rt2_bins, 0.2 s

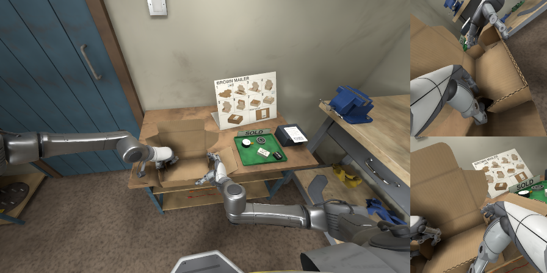R 519 -64 56, 49 66 -56, 83 -55 7, 104, tips 7 -24 126, 27 127 125, 6 126 127, -11 126 123. L 579 100 36, 20 6 -98, -29 96 0, 15, tips 16 -27 121, 18 -69 122, 7 -47 73, -11 -45 65. Base. Head -9 46. Camera 132 -13 672, 69 -12 -72, -16 -99 0

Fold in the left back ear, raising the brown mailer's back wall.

0 128 128 128 128 128 128 1 128 128 128 128 127 128 128 128 128 128 128 128 128 128 128 128 128 128 219 129 124 129 127 127 129 128 128 131 128 129 132 128 128 128 128 128
